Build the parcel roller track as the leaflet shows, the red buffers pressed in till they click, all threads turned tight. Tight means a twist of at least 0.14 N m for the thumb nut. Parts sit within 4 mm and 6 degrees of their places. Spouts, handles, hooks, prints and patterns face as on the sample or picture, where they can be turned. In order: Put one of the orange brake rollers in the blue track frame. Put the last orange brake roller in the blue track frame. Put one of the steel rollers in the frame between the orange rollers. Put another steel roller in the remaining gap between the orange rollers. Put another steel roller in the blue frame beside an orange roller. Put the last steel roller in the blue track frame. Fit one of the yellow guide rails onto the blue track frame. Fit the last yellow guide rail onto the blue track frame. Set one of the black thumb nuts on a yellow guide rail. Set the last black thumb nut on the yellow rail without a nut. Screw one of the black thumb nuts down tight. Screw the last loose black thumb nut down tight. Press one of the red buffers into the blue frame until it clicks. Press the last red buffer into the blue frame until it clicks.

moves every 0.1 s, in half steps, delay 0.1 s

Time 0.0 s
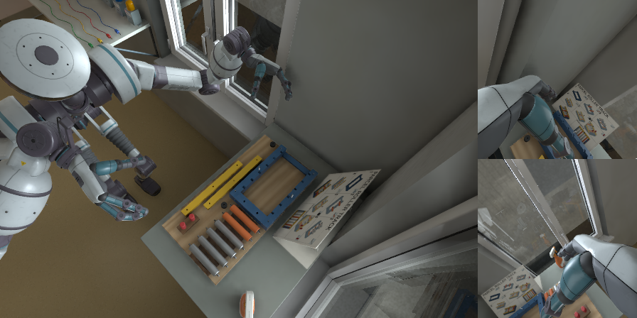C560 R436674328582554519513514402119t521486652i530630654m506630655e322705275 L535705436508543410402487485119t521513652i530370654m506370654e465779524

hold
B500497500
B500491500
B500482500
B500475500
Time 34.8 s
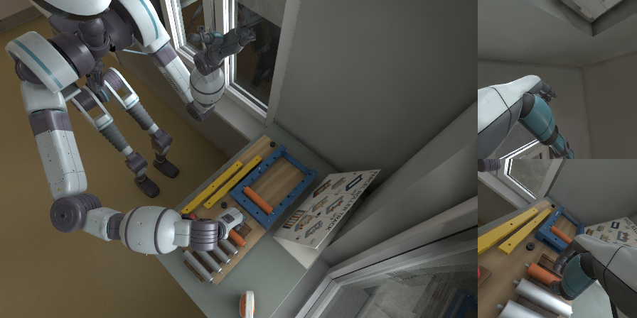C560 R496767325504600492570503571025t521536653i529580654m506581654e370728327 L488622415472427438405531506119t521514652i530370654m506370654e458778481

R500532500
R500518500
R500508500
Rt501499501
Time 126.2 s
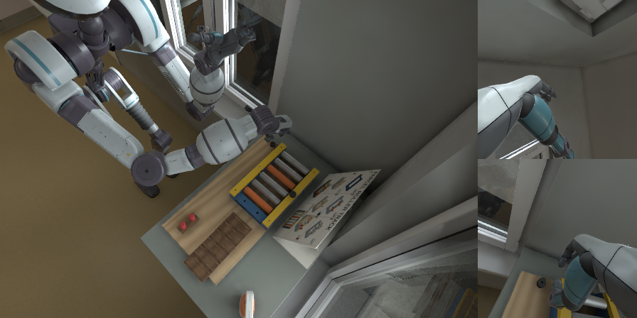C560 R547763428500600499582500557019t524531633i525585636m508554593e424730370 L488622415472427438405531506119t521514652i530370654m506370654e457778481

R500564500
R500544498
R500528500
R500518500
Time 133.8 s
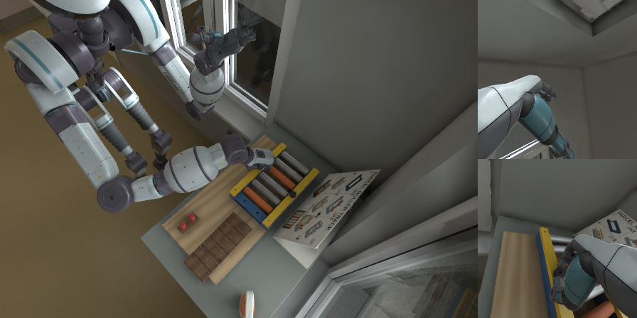C560 R527766390500600501599500511010t524537632i527578635m508556579e397739348 L488622415472427438405531506119t521514652i530370654m506370654e457778482

R499502502498534500500
R499502502498534500500
R499502502498534501500
R499504502500534500500
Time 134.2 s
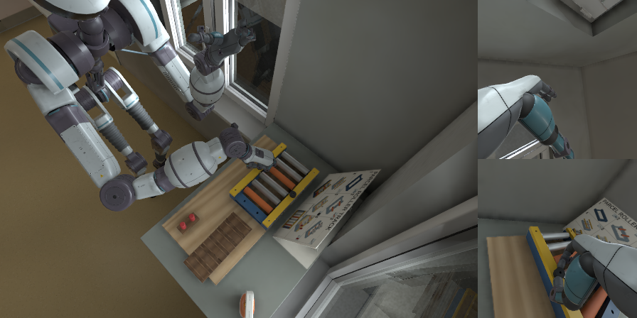C560 R527766390500600500600500490010t524537632i526579635m508556579e397741350 L488622415472427438405531506119t521514652i530370654m506370654e457778482

R499504502500534500500
R499504502498532500500
R501504504498522501500
hold
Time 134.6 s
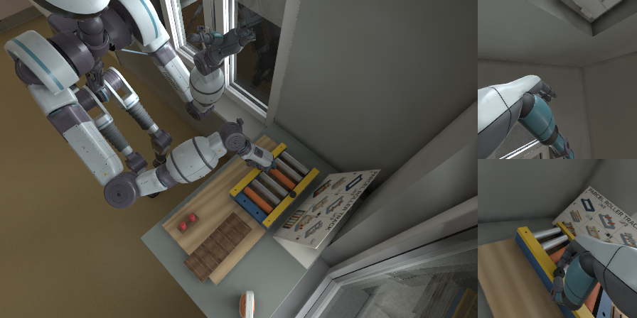C560 R527766390500600500595500468010t524537632i526579635m508556579e399744354 L488622415472427438405531506119t521514652i530370654m506370654e457778482

hold
R499502502t502504499i500496499
Rt501501500i500498500
R500500502t500499500i501500500
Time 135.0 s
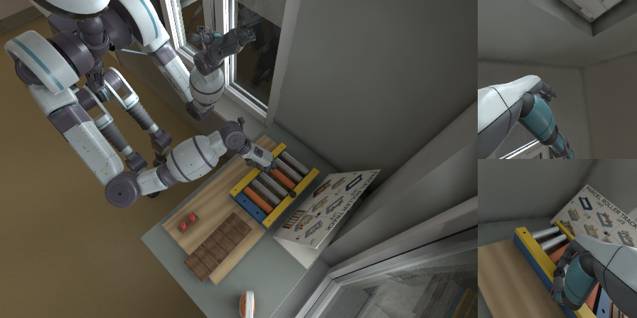C560 R527766390500600500594500466010t524537632i526579635m508556579e399744355 L488622415472427438405531506119t521514652i530370654m506370654e457778482

R500498502i500501500
R500490502t500499500e503490495
R500478502t500499500i500501500e506486492
R500460502t500497500i500503500e510480491
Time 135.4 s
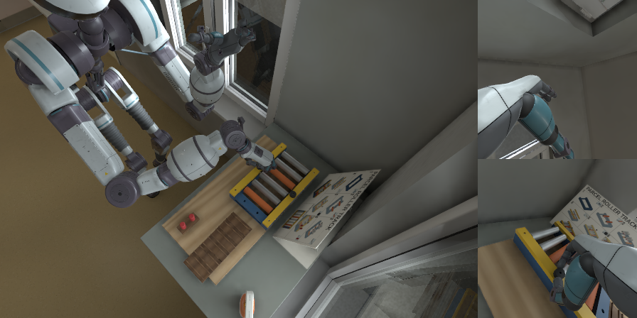C560 R527765390500600500594500467012t523536633i526580636m508556579e400743354 L488622415472427438405531506119t521514652i530370654m506370654e457778482

R500452500t500496500i499505499m500499504
R500452500i499504500m500498508
R500466500m500498509
R500482500m500500509
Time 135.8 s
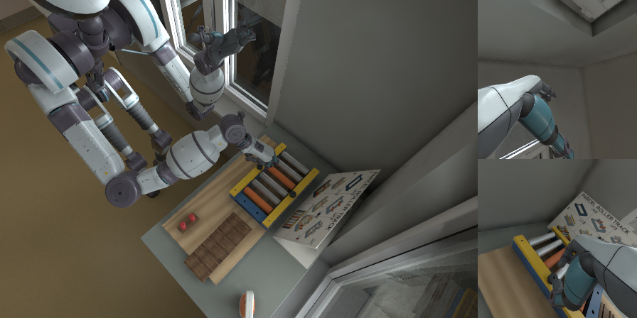C560 R527756390500600500594500467017t523532633i525585635m508554584e402739353 L488622415472427438405531506119t521514652i530370654m506370654e457778482

Rt501499501
R500500500m500501504
Rm500500502
hold
Rt500499501i500502502m500500501
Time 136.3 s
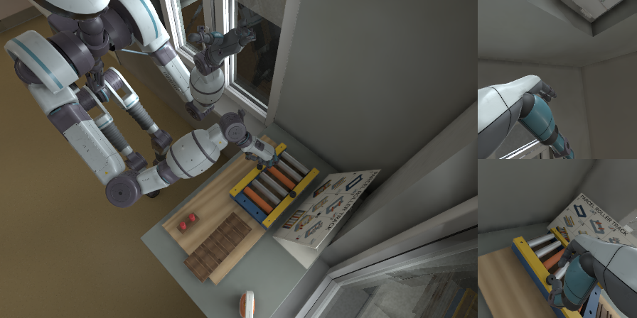C560 R527754390500600500594500467019t524531633i525585635m508554593e403738353 L488622415472427438405531506119t521514652i530370654m506370654e457778482

Rt500493510i499511512m499501514
Rt501477519i501527519m498514539
Rt501464517i502535515m498550556
Rt499466508i505529505m498565545
Rt497479500i504513499m499553520
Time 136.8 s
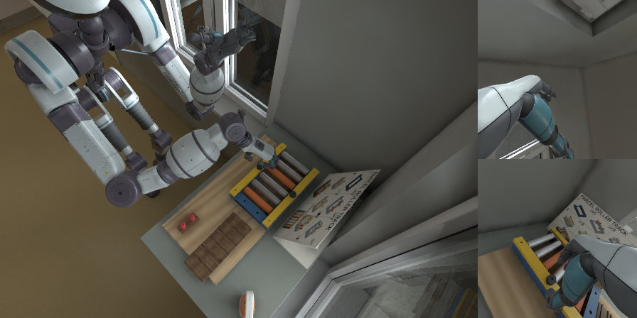C560 R527754390500600500594500467080t525501653i526619655m506584645e403739353 L488622415472427438405531506119t521514652i530370654m506370654e457778482

Ri503507498m500528502
Rt498496499i501504499m500515499
Rm500509500
hold
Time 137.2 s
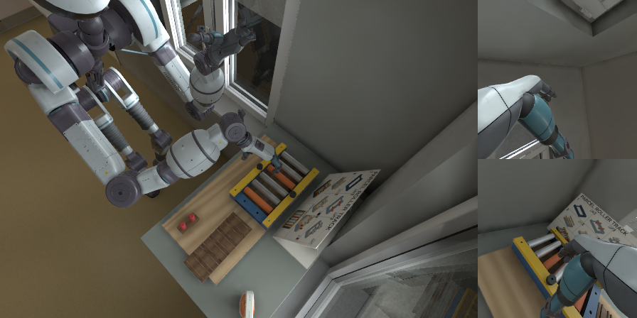C560 R527754390500600500594500467119t522487652i530630653m506628654e403739353 L488622415472427438405531506119t521514652i530370654m506370654e457778482

hold
hold
R500500502499498496500t500503501i500493501m500496500
R499500502499494494500t500506501i500490501m500493500
R497500505498490490500t500509501i500488501m500490500
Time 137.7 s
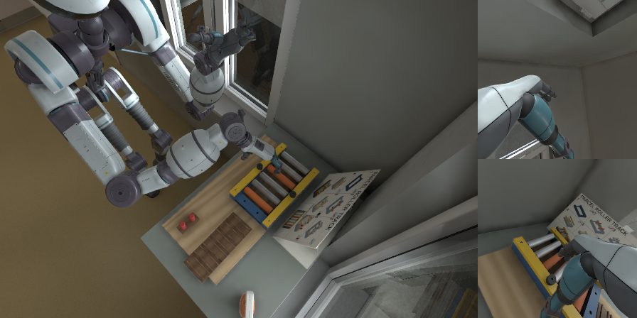C560 R527754390501600500594499467119t521487652i530628654m505629654e402739353 L488622415472427438405531506119t521514652i530370654m506370654e457778482

R497498505497488488500t500510500i500490500m500489500
R497500505498490490500t500510500i500490500m500489500
R499500502498492492500t500511500i500490500m500489500
R499500502499494496500t500511500i500489500m500489500
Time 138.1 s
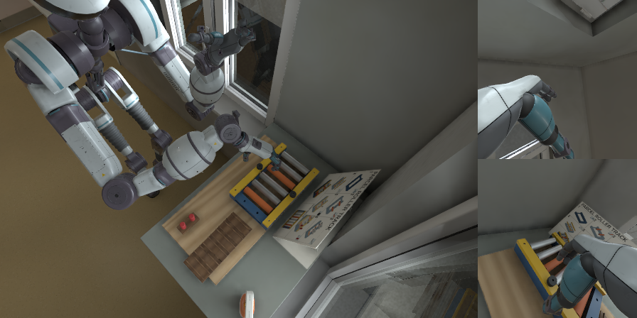C560 R527754391508600498596492474092t522501653i530611655m506614654e398741351 L488622415472427438405531506119t521514652i530370654m506370654e457778482

R499500502500496498500t500511500i500489500m500489500
R500500502500498498500t500511500i500489500m500489500
R500500500t500511500i500489500m500489500
Rt500511500i500489500m500489500
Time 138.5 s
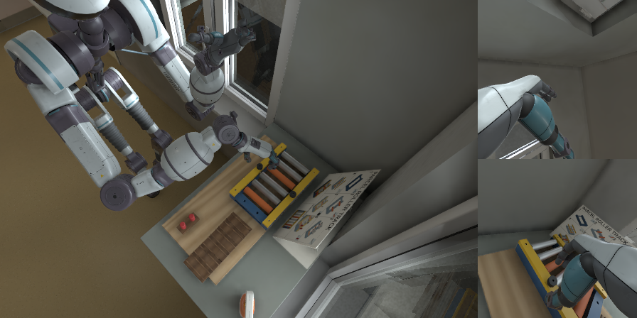C560 R527754391510599498597490477068t522512653i530599655m506602654e397741351 L488622415472427438405531506119t521514652i530370654m506370654e457778482

Rt500510500i500489500m500489500
Rt500509500i500495500m500490500
Rt500509500i500496500m500495500
Rt500503500m500497500
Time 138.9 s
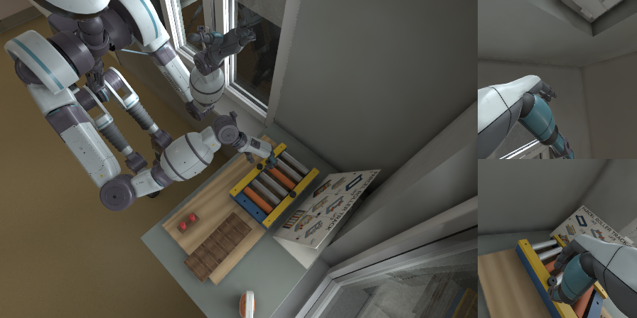C560 R527754391510599498597489477042t522525653i529586655m506588654e397741350 L488622415472427438405531506119t521514652i530370654m506370654e457778482

Rt500503500
Ri500498500m500498500
R500506500t500501500i501500500m500499500
R500516500t500501500
R500526500i500501500
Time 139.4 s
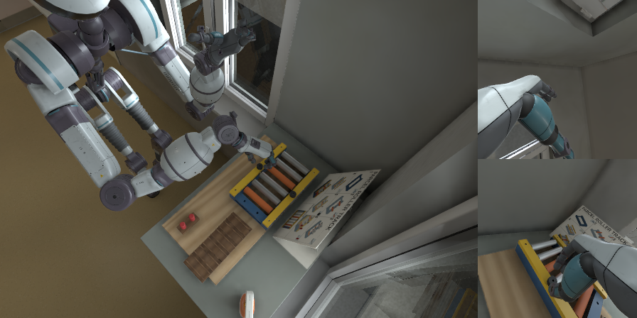C560 R527755391510599498597489477034t522530653i530584655m506585654e397742351 L488622415472427438405531506119t521514652i530370654m506370654e457778482

R500528500
R500526500
R500522500
R500516500
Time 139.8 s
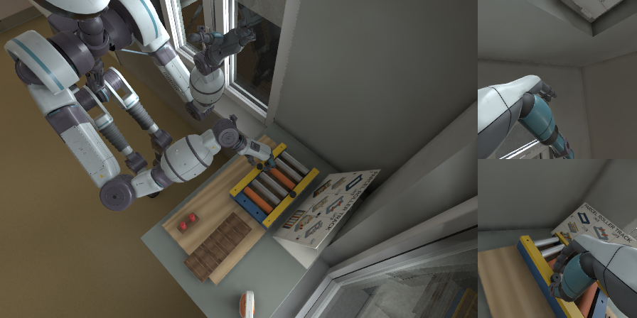C560 R527760391510599498597489477034t522530653i530585655m506585654e395744352 L488622415472427438405531506119t521514652i530370654m506370654e457778482

R500508500
hold
hold
R515494509501500506500
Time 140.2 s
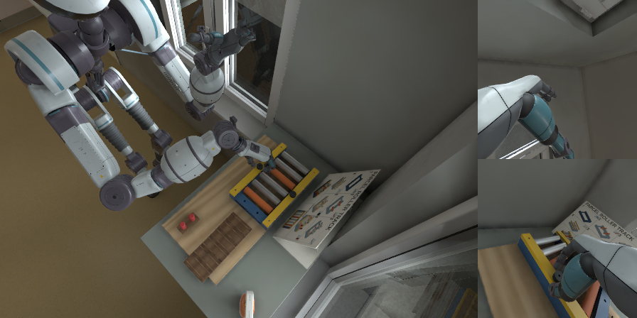C560 R527762391510599498597489477034t522530653i530585655m506585654e395745352 L488622415472427438405531506119t521514652i530370654m506370654e457778482

R529490517502500510500e545474513
R539488517501500504500
R538494503499500494500
R533500492498500492500
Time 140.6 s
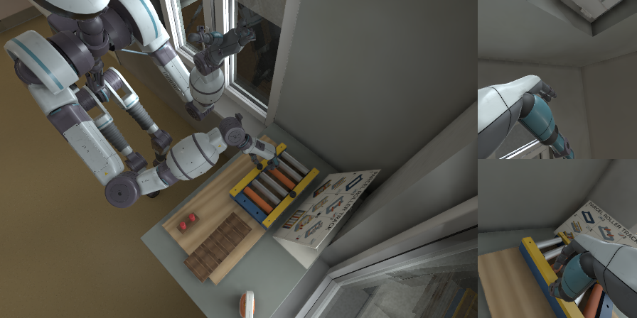C560 R531760394507600498597493477034t522530653i530585655m506585654e401741354 L488622415472427438405531506119t521514652i530370654m506370654e457778481

R528498480
R519500470t498502500
R511500464t496503499
R496502460t493502499
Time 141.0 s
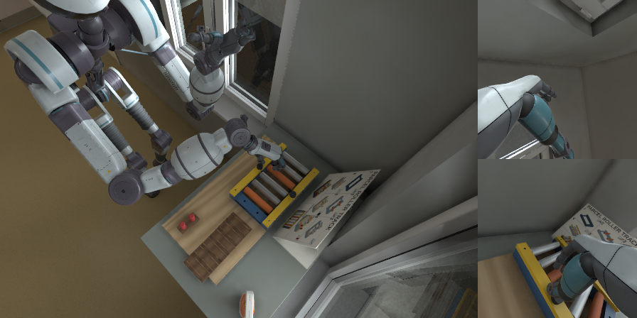C560 R537760392510600498597490477034t527530654i530585655m506585654e404740355 L488622415472427438405531506119t521514652i530370654m506370654e457778482

R482500461t491499500
R469500475t492495501
R463502491t494492501
R465502507t497491501
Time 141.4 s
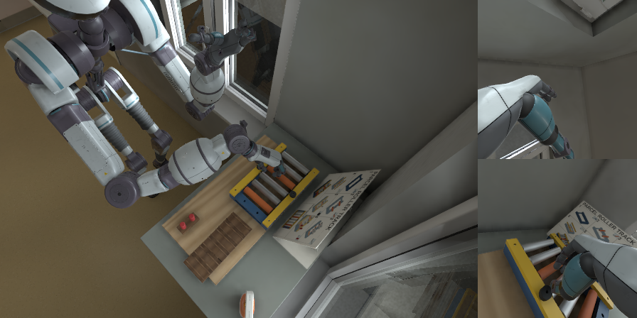C560 R535760385510599498597490476027t519537652i530585655m506585654e400740352 L488622415472427438405531506119t521514652i530370654m506370654e457778482

R470504518t500492501
R482502527t502495501e493504498
R492500531t503497501
R506498530t504501500
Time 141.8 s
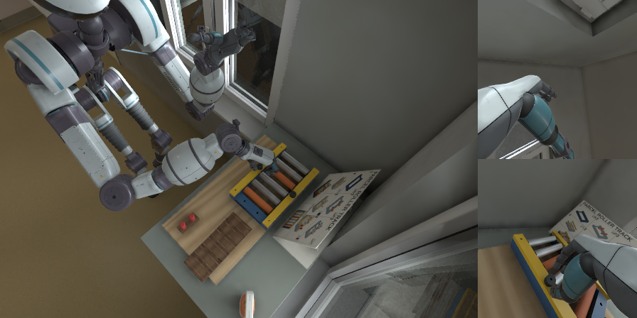C560 R529760388510599498597489477037t517527653i530585655m506585654e397742351 L488622415472427438405531506119t521514652i530370654m506370654e457778482

R515500527t504503500
R526500520t503504500
R532500510t502505500
R532500496t501506499
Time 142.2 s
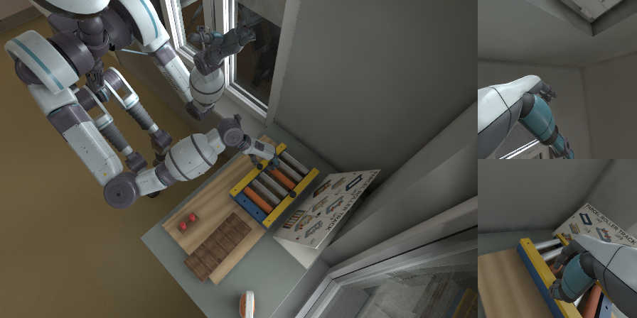C560 R532760393510599498597490477038t522526654i530585655m506585654e401742354 L488622415472427438405531506119t521514652i530370654m506370654e457778482

R531500484t500506499
R521500470t498506499
R509500465
R494500460t495502499
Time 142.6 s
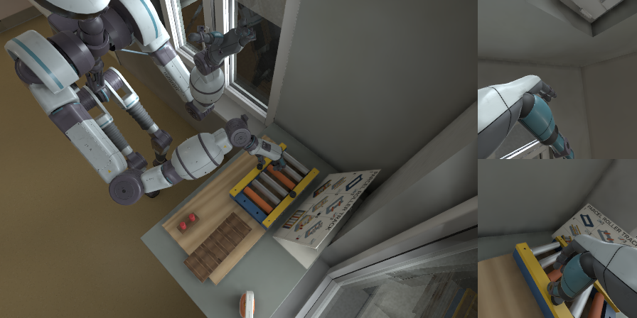C560 R538760392510600498597490477032t526532653i530585655m506585654e404740356 L488622415472427438405531506119t521514652i530370654m506370654e457778482

R481500466t494498500
R469502477t495495500
R465502491t496492501e470504479
R467502507t498491501
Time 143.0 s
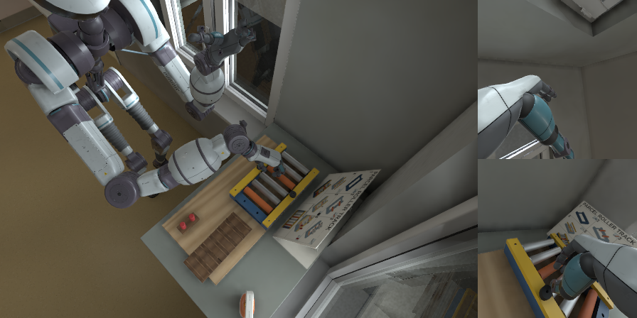C560 R534760385510599498597490477026t519538651i530585655m506585654e399741351 L488622415472427438405531506119t521514652i530370654m506370654e457778482

R470502518t500490502
R478502528t502492502
R490502534t504495501
R504500532t504498501
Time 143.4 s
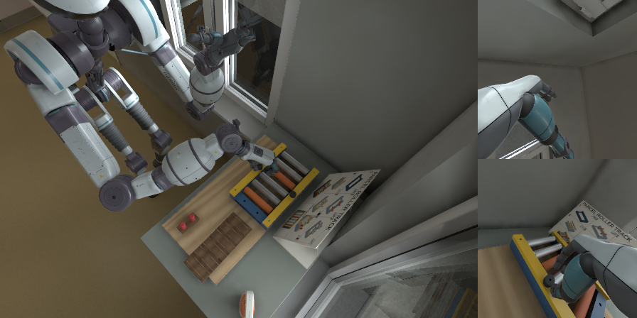C560 R529760388510599498597490477037t518528654i530585655m506585654e397743351 L488622415472427438405531506119t521514652i530370654m506370654e457778482

R515500527t503500500
R525500518t502503500
R532500510t501505499
R532500496
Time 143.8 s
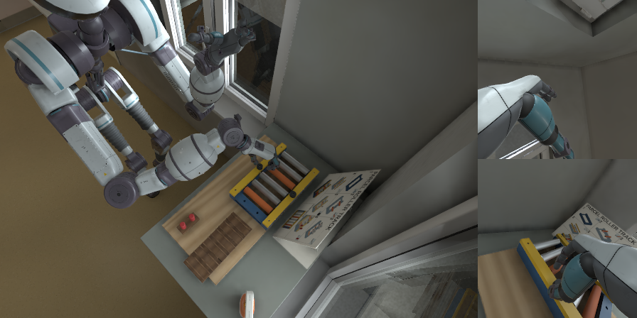C560 R532760393510599498597490477038t522526654i530585655m506585654e400743354 L488622415472427438405531506119t521514652i530370654m506370654e457778482

R529500484t500507499
R520500472t498506499
R509500465
R496500460t494503499e484492479
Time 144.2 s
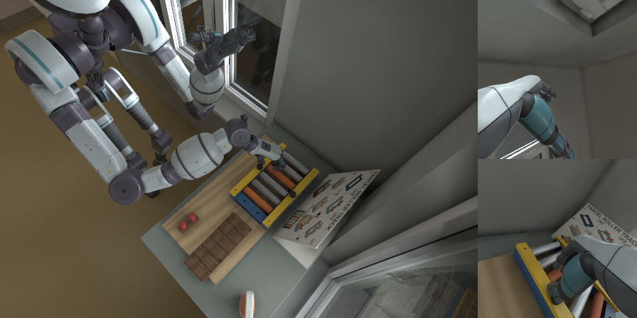C560 R538760391510600498597490477032t527533653i530585655m506585654e404741355 L488622416472427438405531506119t521514652i530370654m506370654e457778482

R482500463t492499500e475494473
R469502477t494496501
R465502491t496493502
R464500505t498492502
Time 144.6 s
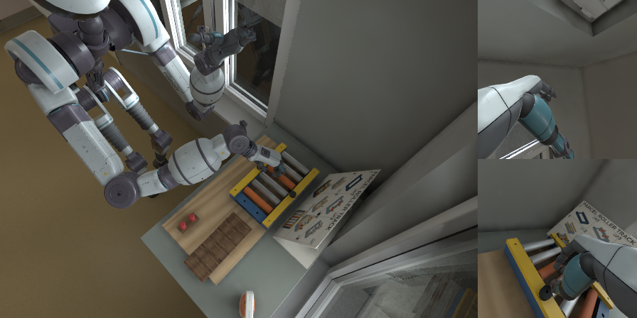C560 R534760385510599498597490477027t519538652i530585655m506585654e399740351 L488622415472427438405531506119t521514652i530370654m506370654e457778482

R469502516t500492501
R478502528t502493501
R490502534t504495501
R505500534t504498500
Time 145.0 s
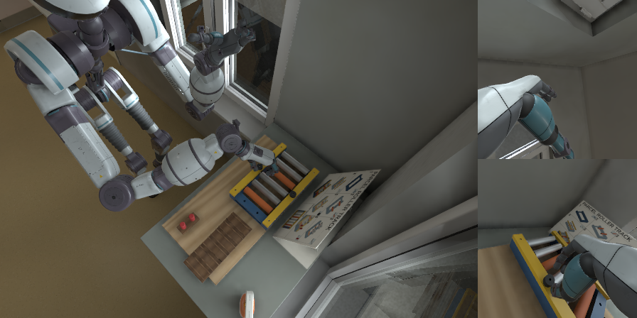C560 R529760387510599498597490477035t517529653i530585655m506585654e396742351 L488622415472427438405531506119t521514652i530370654m506370654e457778482

R516500531t503501500
R526500522t502503499
R534500512t501503500
R536500497t500503500
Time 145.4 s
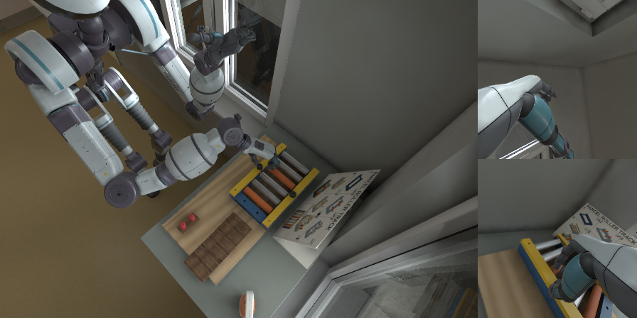C560 R532760394510599498597490477036t522528654i530585655m506585654e401742355 L488622415472427438405531506119t521514652i530370654m506370654e457778482

R533500483t499504500
R523500469
R510500460e496488485
R495500456t496501499e481492476
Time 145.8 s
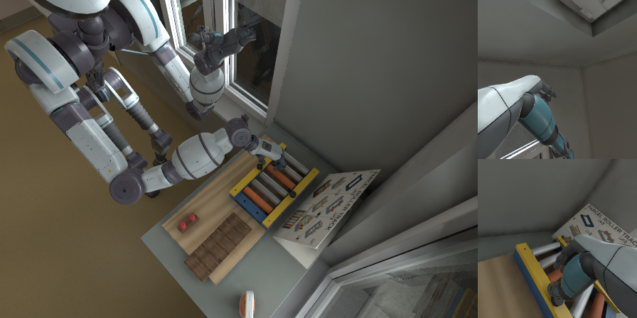C560 R538760391510600498597490477032t525532654i530585655m506585654e404740355 L488622415472427438405531506119t521514652i530370654m506370654e457778482

R479498460t495499499e473498474
R467500476t496497500e465506478
R460500490t497495500
R463500508t499495501
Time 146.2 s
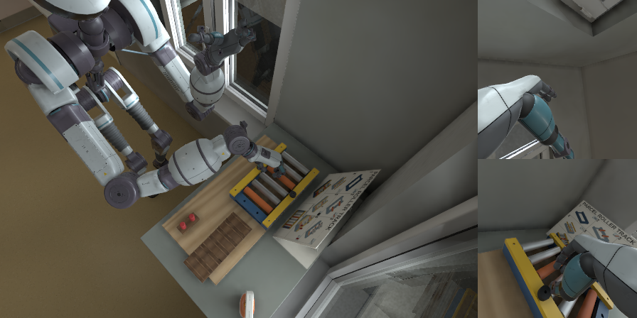C560 R534760384510599498597490477030t519535652i530585655m506585654e398740351 L488622415472427438405531506119t521514652i530370654m506370654e457778482

R466502521
R479502530t502498501
R490502532
R498500523t502501500
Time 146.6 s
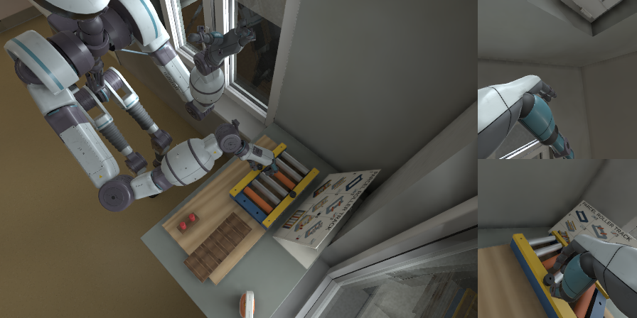C560 R528760387510599498597489477035t519530653i530585655m506585654e396742350 L488622415472427438405531506119t521514652i530370654m506370654e457778482

Rt502502500
hold
hold
R511500510
